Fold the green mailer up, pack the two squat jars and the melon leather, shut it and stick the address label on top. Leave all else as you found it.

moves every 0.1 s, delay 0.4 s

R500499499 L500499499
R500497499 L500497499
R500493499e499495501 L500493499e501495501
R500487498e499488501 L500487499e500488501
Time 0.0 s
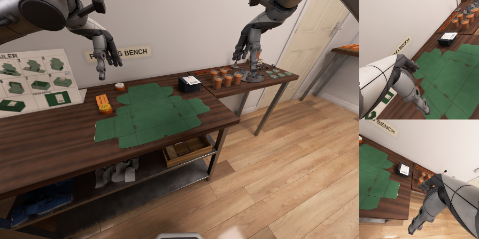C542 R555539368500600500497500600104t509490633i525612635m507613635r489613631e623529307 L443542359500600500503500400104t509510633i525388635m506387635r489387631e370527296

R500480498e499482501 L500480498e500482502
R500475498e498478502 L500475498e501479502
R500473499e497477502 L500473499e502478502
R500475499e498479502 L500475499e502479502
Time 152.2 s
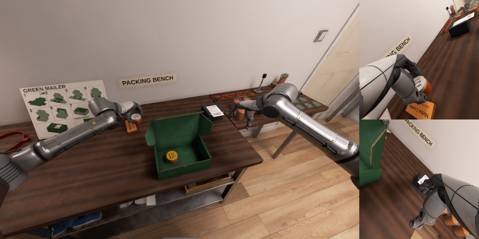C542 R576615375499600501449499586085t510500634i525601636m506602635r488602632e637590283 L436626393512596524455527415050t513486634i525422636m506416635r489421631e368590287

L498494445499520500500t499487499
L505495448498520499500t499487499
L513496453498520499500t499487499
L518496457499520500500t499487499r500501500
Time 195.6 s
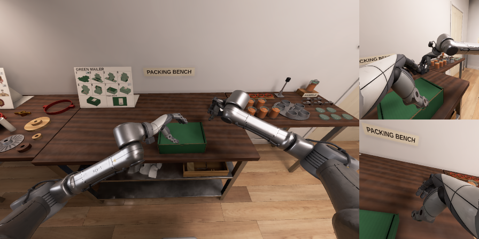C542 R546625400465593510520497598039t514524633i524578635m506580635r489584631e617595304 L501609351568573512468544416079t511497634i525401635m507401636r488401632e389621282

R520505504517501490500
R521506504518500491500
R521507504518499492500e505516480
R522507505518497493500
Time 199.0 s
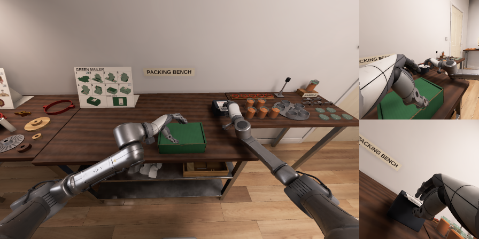C542 R576633425498562579498421562028t515528634i525572635m506573635r489570631e608621289 L501609351568573512468544416079t511497634i525401635m507401636r488401632e389621282

Rt501504500i500496500m500496500r500495500
Rt501504500i500495500m500496500r500495500
Ri500495500m500496500r500495500
Rt501503500i500495500m500496500
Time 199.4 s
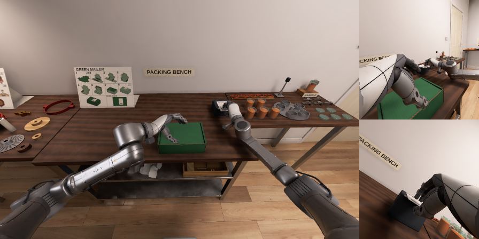C542 R576633425498562579498421562019t516532634i525567635m506568635r489564631e608621289 L501609351568573512468544416079t511497634i525401635m507401636r488401632e389621282

Rt501503500i500495500m500496500
Rt501504500i500495500m500495500
Ri500498500m500495500
Rt501505500i500500499m500496500
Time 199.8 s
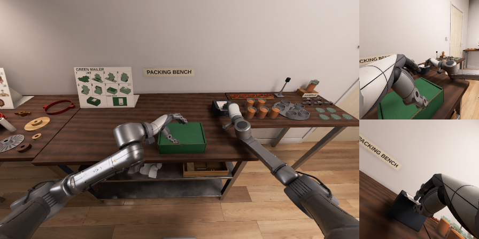C542 R576633425498562579498421562009t516536634i525561635m506563635r489558632e608621289 L501609351568573512468544416079t511497634i525401635m507401636r488401632e389621282

R500498500t500502499i499497499m500499499r500498500 L495500500
R500491500t501507498i499494498m500498498r500496500 L476499502
R500483500t501508497 L455499504
R499476498t501508497i499494498m500498499r500498499 L444499503
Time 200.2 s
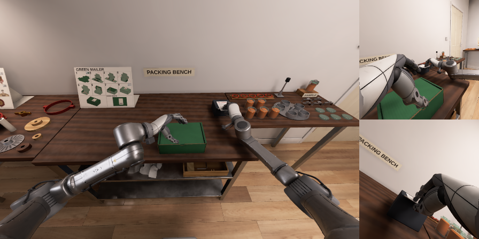C542 R576633425498562579498421562004t516538635i525558636m506558636r489556631e608621289 L501609351568573512468544416079t511497634i525401635m507401636r488401632e389621282

R498473495t500508498r500497498 L442499501
R500468492t500507498i499494498r500498499e519480503 L442499499
R501464490t500507498m500498499r500499500e522476503 L443499497
R501463489t500507498m500497499e522474503 L443499496
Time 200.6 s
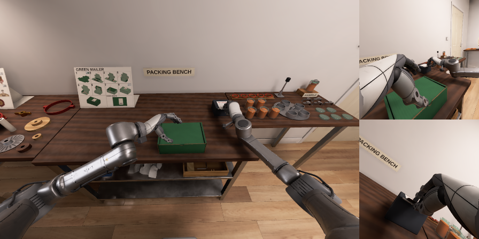C542 R576630425498562579498421562000t517541634i525555635m506557634r489554632e609619289 L491609352568573512468544416079t511497634i525401635m507401636r488401632e380616278

R500465490t500507498e518476503 L444500496
R499477493t499507498e510485502 L444500495499501501500
Rt499508498i498494498e503494502 L447500494
Rt499508498m500497499 L453499496500500500500
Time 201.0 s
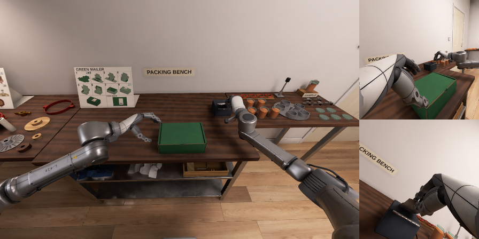C542 R576617423498562579498421562000t517543633i525554635m506557635r489551631e618611290 L467609352568572512468544416079t511497634i525401635m507401636r488401632e361599265

Rt499508498 L459499497500499500500e497426501
Rt499508497i499493497m500496498 L461497497e500454496
Rt499509497 L459500492
Rt499509497 L452501491
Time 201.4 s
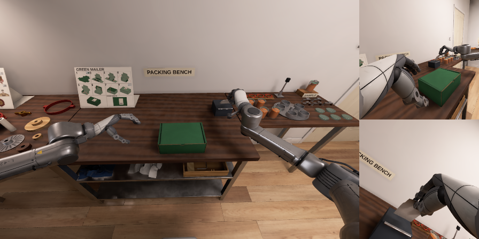C542 R576608420498562579498421562000t517542634i525554635m506556635r489551631e624604291 L444609351568573511467544416079t511497634i525401635m507401636r488401632e348568256

Rt499507498i498494499 L464501493
R501499499t499505499i498495499m499497499
Rt499505499 L500501499
Rt499506498
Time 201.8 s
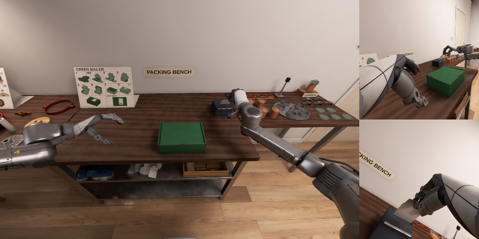C542 R576608420498562579498421562000t517542634i525554635m507556635r489551631e624604291 L425609349567573513468544416079t511497634i525401635m507401636r488401632e347545253

Rt499506498
Rt499507498
Rt499507498
R501499498t499507498 L502499499
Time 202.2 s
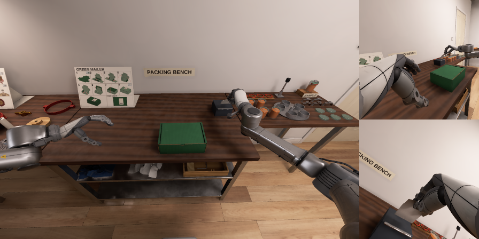C542 R576608420498562579498421562000t517541635i525554636m506555635r489551631e624604291 L416609348568573512468544416079t511497634i525401635m507401636r488401632e347541251

Rt498507498
R501499499t498507498
Rt498507498i500496499
Rt498507498
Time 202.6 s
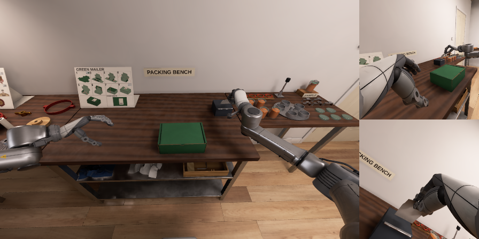C542 R576608420498562579498421562000t517541634i524554636m506555635r489551631e624604291 L416609348568573512467544416079t511497634i525401635m507401636r488401632e347541251

Rt498507498 B499498500
Rt498507498i499497499 B496489500
Rt498507497 B494480501
Rt498507497i499498499m500497498 B493478501
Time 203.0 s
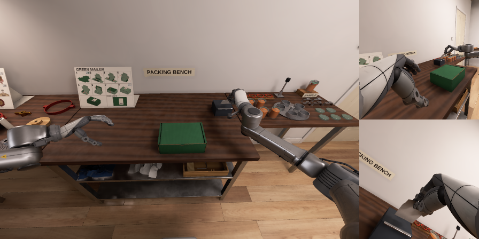C542 R577608420498562579498421562000t517541635i525553635m506555635r489551631e624604290 L416609348568573512467544416079t511497634i525401635m507401636r488401632e347541251

Rt498507498i499497499 B496487501
Rt498507498
Rt498508498m500498499 L494503501
R494499500500500500500t498507498
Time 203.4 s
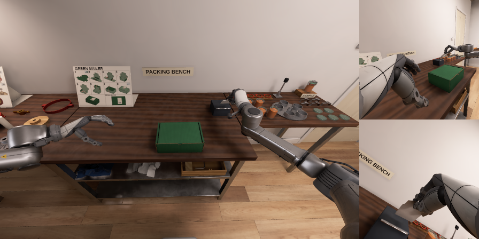C542 R577608420498562579498421562000t517541634i525553635m506555635r489551631e624604290 L417609348568573512467544416079t511497634i525401635m507401636r488401632e347541251

Rt498507498
R504499498t498507498
Rt498507498
Rt498507498
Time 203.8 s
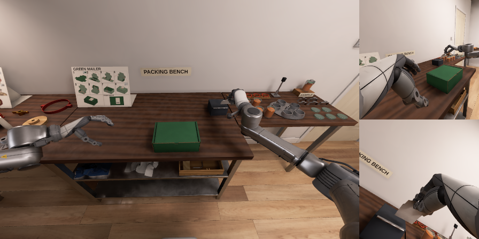C542 R577608420498562579498421562000t517541634i525553636m506555634r489551631e624604290 L416610348568573512468544416079t511497634i525401635m507401636r488401632e348541251

R499499499t498507498
Rt498507498
Rt498507498
R493499493t498507498 L505499502501503503500t499504500i500496500m500496500r501496500
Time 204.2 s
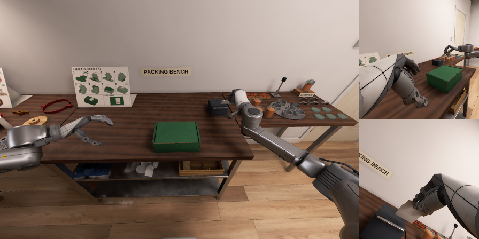C542 R577608420498562579498421562000t517541634i525553636m506555634r489551631e623604291 L416609348567573512467544416079t511497634i525401635m507401636r488401632e347541251

R475499480502500500500t498507498 L513499509502508507500t499508499i500493500m500493499r501492500
R460499470503500500500t498507498e493514495 L520499515503513511500t498510500i499492501m500490500r500490500
R456500466503500500500t498507497e490515496 L522500516503515513500t498510499i500490500m500490500r500490500
R456499466503500500500t498508497i499495498m500497498e488516497 L522499516503515513500i500494499
